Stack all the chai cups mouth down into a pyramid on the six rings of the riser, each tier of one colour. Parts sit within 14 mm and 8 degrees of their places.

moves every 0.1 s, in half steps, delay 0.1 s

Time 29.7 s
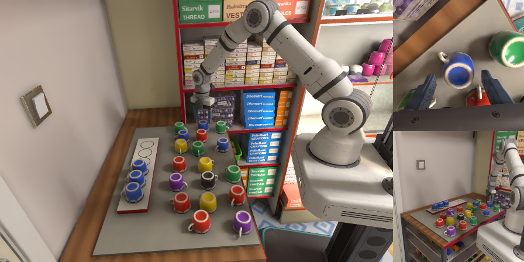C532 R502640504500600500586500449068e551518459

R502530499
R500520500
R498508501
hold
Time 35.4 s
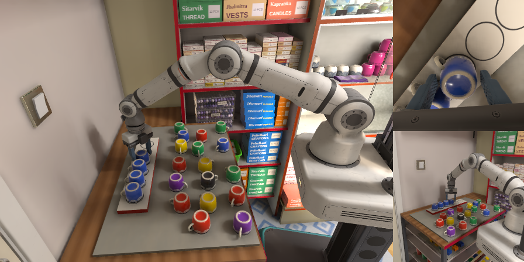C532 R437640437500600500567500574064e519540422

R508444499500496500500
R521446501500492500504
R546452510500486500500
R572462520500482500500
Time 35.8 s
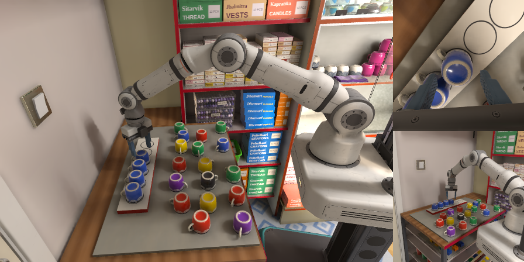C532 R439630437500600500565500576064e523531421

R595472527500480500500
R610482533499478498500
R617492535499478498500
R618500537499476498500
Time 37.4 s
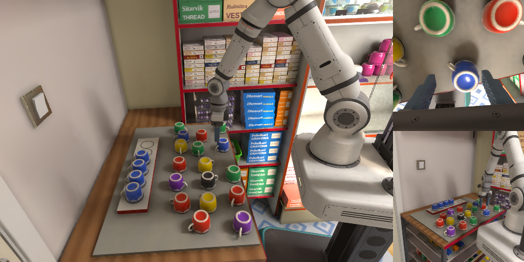C532 R520634460500600500513501599068e561496436

R518512504500494500500
R507504502
hold
hold
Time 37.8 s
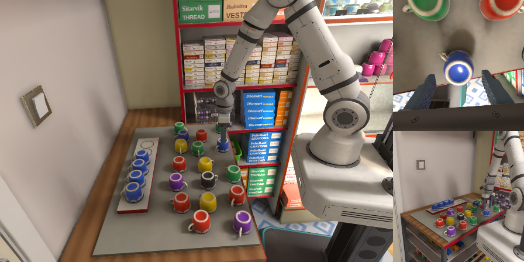C532 R523636461500600500510500600068e561497437

R500510500
R500524500
R500536500
R498538501
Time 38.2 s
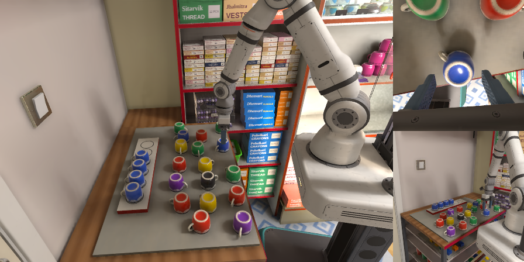C532 R523638461500600500510500600068e560498438

R500532500
R500522500
hold
hold
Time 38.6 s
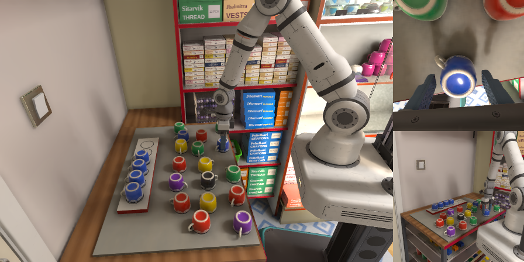C532 R523645461500600500510500600068e555502440

hold
R500500500502500499476
hold
hold
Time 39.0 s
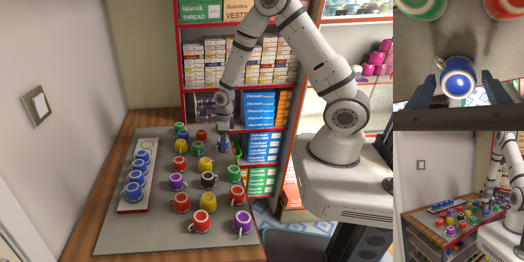C532 R523645461500600501510499600062e555502440

hold
hold
hold
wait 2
R500478500
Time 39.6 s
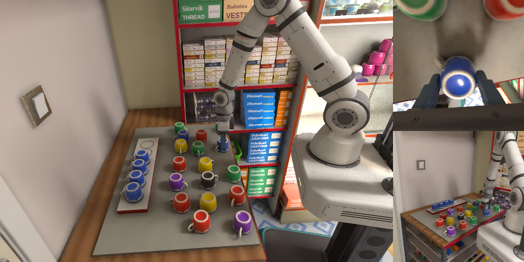C532 R523645461500600501510499600053e555502440

R496456499
R477436495500504500500
R453432490500510500500
R424432487500514500500
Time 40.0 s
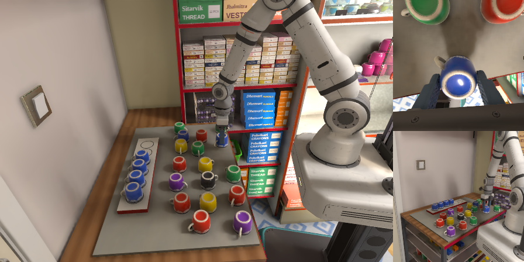C532 R519634460500600501513499599053e560497435

R407438486500518500500
R395450488498522501500
R385466490498526501500
R379480491500528500500
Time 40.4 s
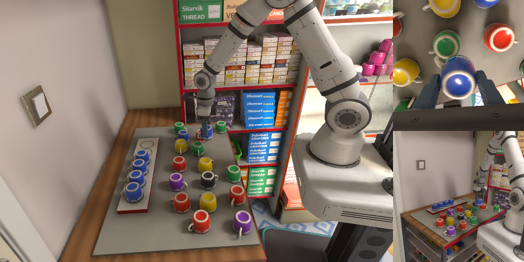C532 R499624458500600500527500596053e556498431

R377490490501528502500
R377498490501526502500
R377504492501526502500
R377512492500526500500
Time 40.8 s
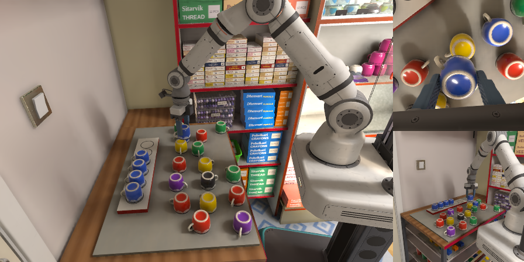C532 R477623456501600500543500591053e546505430

R381518491501526502500
R385524490501524502500
R392528491501522502500
R403532492501520502500
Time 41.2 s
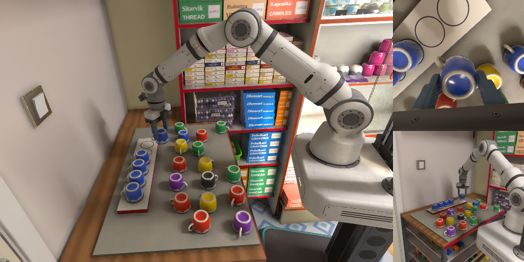C532 R454626454501600500558499582053e532520430

R416532494501518502500
R434528497501514502500
R451522497499510503500
R474514498
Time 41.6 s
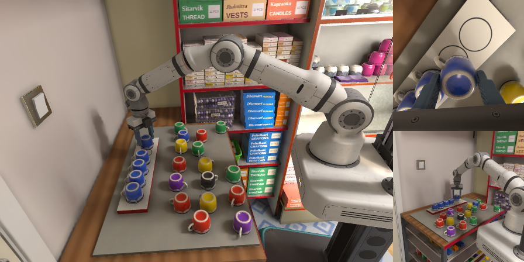C532 R438633453501600501567499574053e522538430

hold
hold
hold
hold
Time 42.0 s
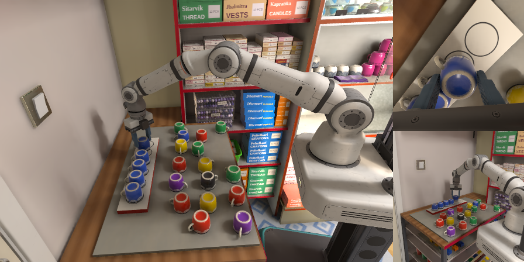C532 R436634453500600500568500574053e520543430

R501510502
R501520502
R500528500
R500526500
R502520499502500499500
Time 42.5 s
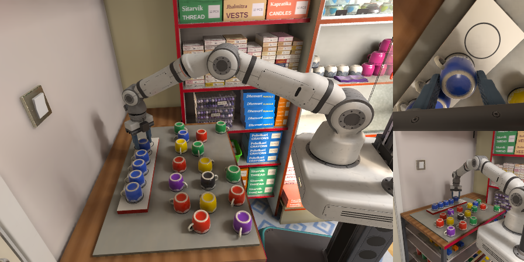C532 R436638453500600500568500574053e519545430

R500512500502500499511
R500506500
hold
hold
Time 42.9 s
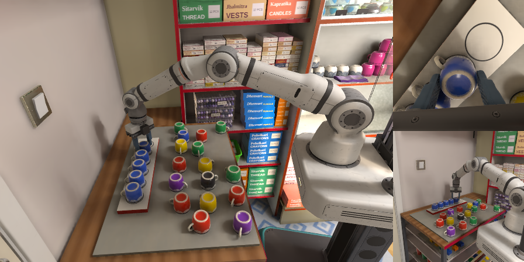C532 R436640453500600501568499574055e518546430

hold
hold
hold
R500476500
R502456499
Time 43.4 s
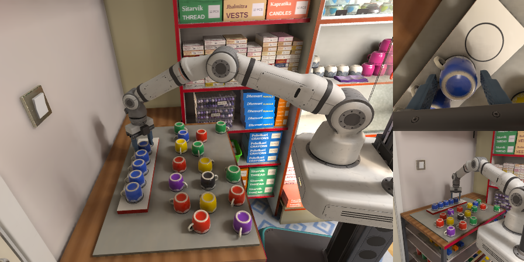C532 R436640453500600501568499574064e519546430

R507442502
R520450508500498500504
R542462524500496500500
R566474541
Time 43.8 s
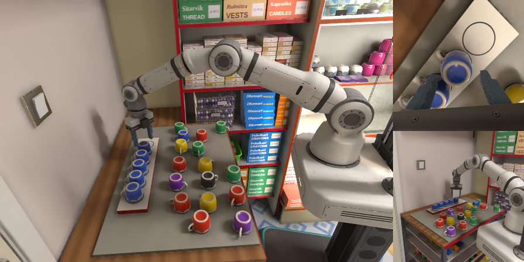C532 R438630454500600501567500574068e522537430

R586488558499496498500
R596500567
R601512570500496500500
R598518569
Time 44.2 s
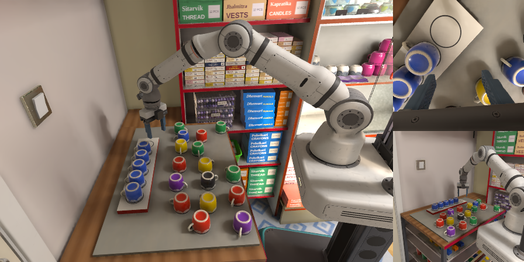C532 R455629466500600501565499576068e532524437

R593524564500498500500
R582528557499498498500
R563526544
R546520531500498500500
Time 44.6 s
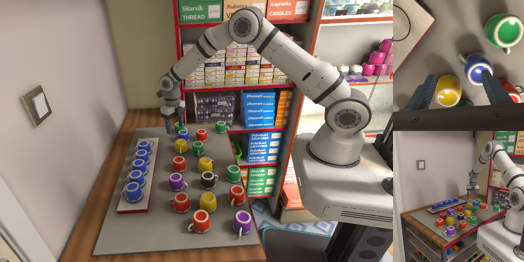C532 R473634478500600500564500577068e539520444

R525510517
hold
hold
hold
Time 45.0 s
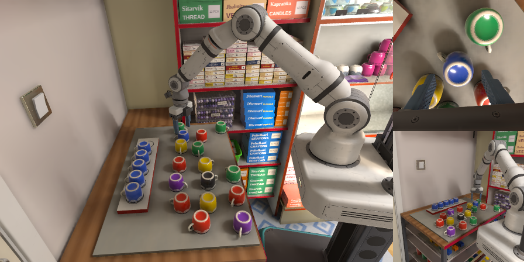C532 R477636481500600500563500577068e540519445

R501512497
R501524497
R501536497
R500538500
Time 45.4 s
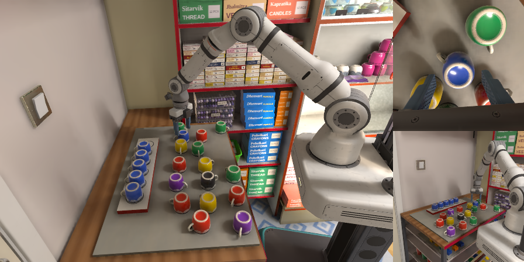C532 R477639481500600500563500577068e539520445

R500532500
R500520500500502500500
R500510500
hold
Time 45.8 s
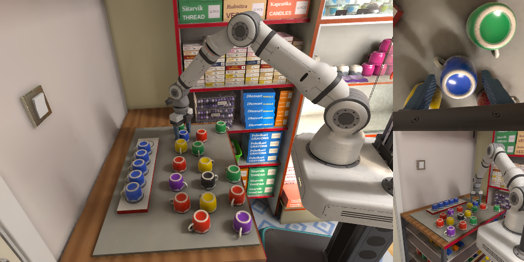C532 R477645481500600500564500577068e537524447

hold
R500498500500500500476
hold
hold
hold
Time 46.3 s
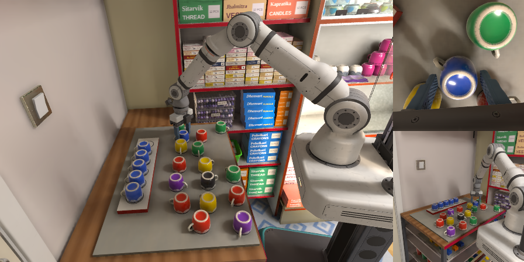C532 R477645481500600500564500577059e537524447

hold
hold
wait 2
R500476500
R496452499
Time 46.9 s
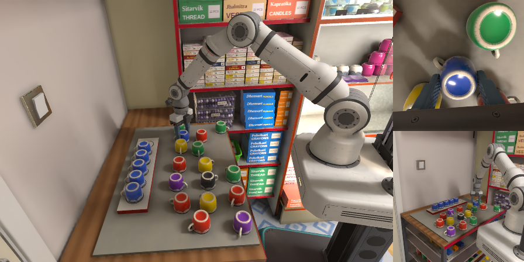C532 R477645481500600500564500577054e537524447

R475430494
R448428483500502500500
R420434476499506498500
R404448471499508498500
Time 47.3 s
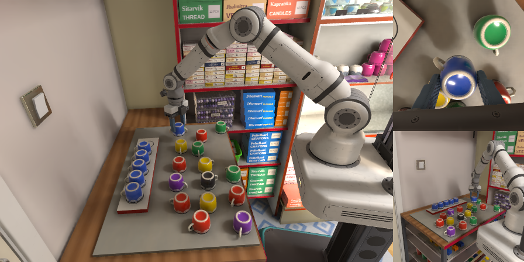C532 R468630478500600500565500576054e537521443

R393474470500508500500
R388498467501506502500
R393522468501506502500
R402532471501506502500
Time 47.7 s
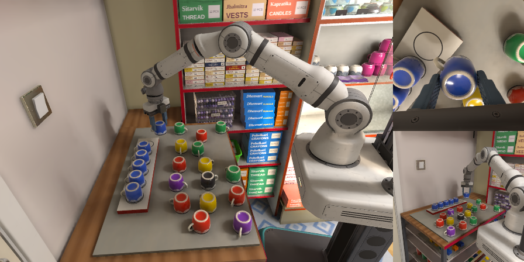C532 R449627473501600500569499573054e529530440

R425534478501506502500
R449528485500506500500
R475514494
hold
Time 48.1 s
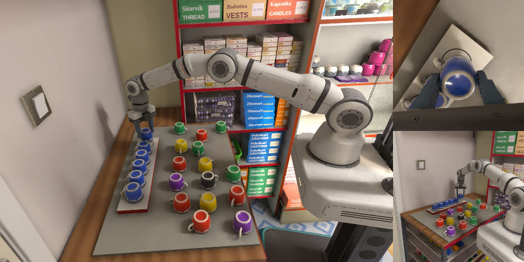C532 R436633469501600500572499570054e520549438

hold
hold
hold
R501512502
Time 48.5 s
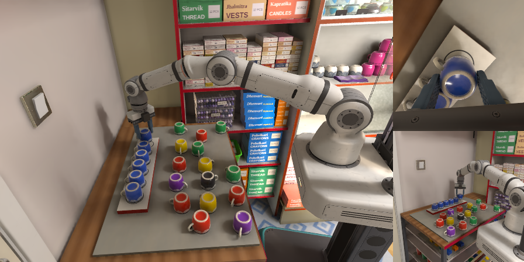C532 R435634468501600500572499570054e519552438

R501522502501500502500
R500530500
R500524500
R500518500
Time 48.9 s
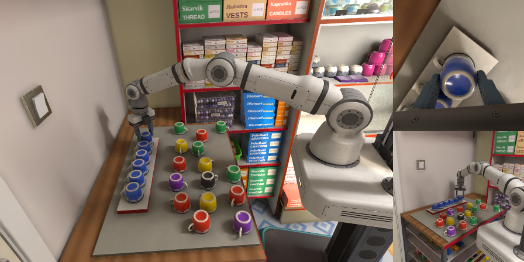C532 R435639469500600501572500570054e519554438

R500512500500500500510
hold
hold
hold
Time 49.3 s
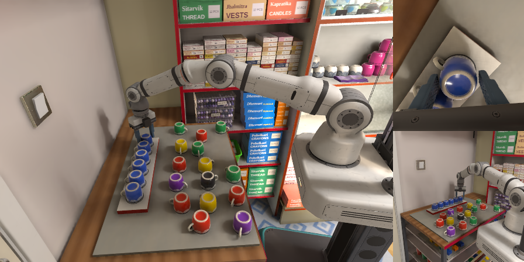C532 R435640469500600501572500570063e518555438

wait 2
R500480500
R502458499
R508446497500504500500
R518450496500508500504
